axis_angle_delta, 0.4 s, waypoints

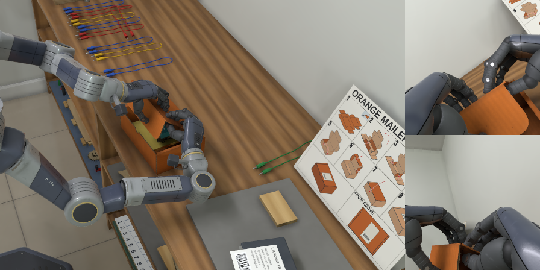R 570 -65 962, -28 95 -16, 67 31 68, 2, tips 14 35 124, 22 50 124, 2 53 122, -12 54 120, -28 53 108. L 545 -22 956, 37 5 -93, -92 -11 -38, 46, tips 14 -13 124, 21 -74 126, 4 -75 126, -12 -72 122, -28 -72 109. Base. Camera 130 -1164 1925, 34 68 -65, 91 -41 4

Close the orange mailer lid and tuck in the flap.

right position: -1.3 -0.1 -1.8; rotation: -0.12 -0.96 0.25 8.3; gripper: 0.0; thumb: 0.6 3.4 -1.7; index: -0.2 -1.4 -0.7; middle: 0.3 -1.4 -0.8; ring: 0.0 -0.1 -0.1; little: 0.0 0.0 0.0
left position: -1.0 -0.2 -2.3; rotation: 0.08 -0.99 -0.11 4.6; gripper: 3.4; thumb: 0.1 -0.2 0.0; index: 0.0 0.2 0.0; middle: 0.0 0.1 -0.1; ring: 0.0 0.1 0.0; little: 0.0 -0.1 0.0
base: 0.0 0.0 0.0
